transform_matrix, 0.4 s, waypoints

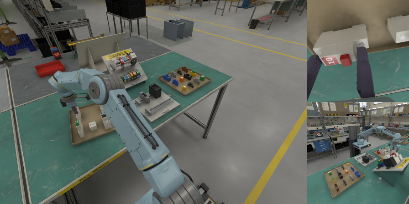R 724 93 77, 0 0 -100, -97 23 0, 54. Base. Camera 5 131 653, 58 -48 -66, -63 -77 0
matrix: -0.233 -0.972 -0.003 0.724 -0.972 0.233 0.004 0.093 -0.003 0.003 -1.000 0.077; gripper: 0.054
base: 0.000 0.000 0.000

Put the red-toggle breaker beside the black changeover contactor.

matrix: -0.225 -0.974 -0.003 0.727 -0.974 0.225 0.004 0.092 -0.003 0.003 -1.000 0.068; gripper: 0.036
